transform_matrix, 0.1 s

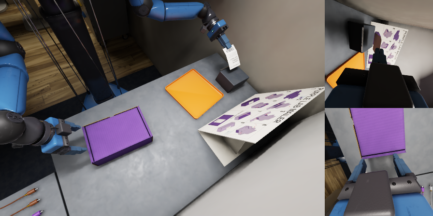R 500 -148 124, 4 35 -93, 100 -8 1, 80. L 415 647 166, 93 12 -34, 34 1 94, 0. Base. Camera 764 -6 678, -36 30 -88, 52 85 8
right matrix: 0.077 0.996 0.035 0.500 0.932 -0.085 0.353 -0.148 0.355 0.006 -0.935 0.124; gripper: 0.080
left matrix: -0.113 0.345 0.932 0.415 0.993 0.006 0.118 0.647 0.035 0.939 -0.343 0.166; gripper: 0.000
base: 0.000 0.000 0.000

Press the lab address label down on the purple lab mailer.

right matrix: 0.080 0.996 0.028 0.514 0.959 -0.084 0.270 -0.148 0.272 0.005 -0.962 0.124; gripper: 0.040
left matrix: -0.113 0.362 0.925 0.428 0.993 0.013 0.116 0.622 0.030 0.932 -0.361 0.168; gripper: 0.001
